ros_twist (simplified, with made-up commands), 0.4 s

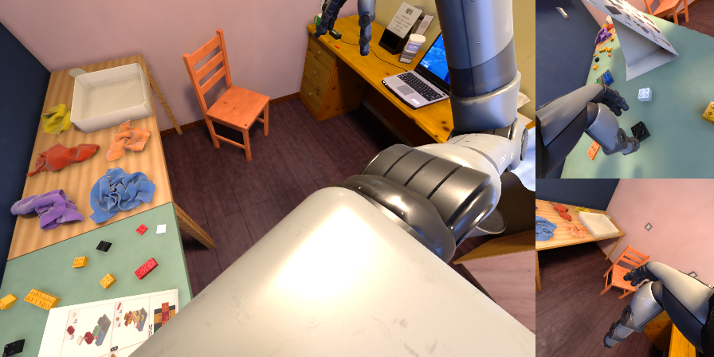R 355 -491 527, 0 0 -100, 100 0 0, 96, tips 17 -13 122, 29 106 123, 6 107 125, -18 107 121. L -174 580 73, 0 0 -100, -100 10 0, 55, tips 17 -11 124, 27 -82 124, 6 -82 124, -13 -40 67. Base. Camera 101 -44 738, 38 -34 -86, -66 -75 0

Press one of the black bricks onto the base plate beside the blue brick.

right_twist: {linear: {x: 0.000, y: 0.000, z: 0.000}, angular: {x: 0.00, y: 0.00, z: 0.00}}
right_gripper: {position: 0.096}
right_thumb: {thumb_x: 0.000, thumb_y: 0.000, thumb_z: 0.000}
right_index: {index_x: 0.000, index_y: 0.000, index_z: 0.000}
right_middle: {middle_x: 0.000, middle_y: 0.000, middle_z: 0.000}
right_ring: {ring_x: 0.000, ring_y: 0.000, ring_z: 0.000}
left_twist: {linear: {x: -0.001, y: -0.002, z: -0.045}, angular: {x: 0.01, y: 0.02, z: 0.02}}
left_gripper: {position: 0.055}
left_thumb: {thumb_x: 0.000, thumb_y: 0.000, thumb_z: 0.000}
left_index: {index_x: 0.000, index_y: 0.000, index_z: 0.000}
left_middle: {middle_x: 0.000, middle_y: 0.000, middle_z: 0.000}
left_ring: {ring_x: 0.000, ring_y: 0.000, ring_z: 0.000}
cmd_vel: {linear: {x: 0.000, y: 0.000}, angular: {z: 0.000}}
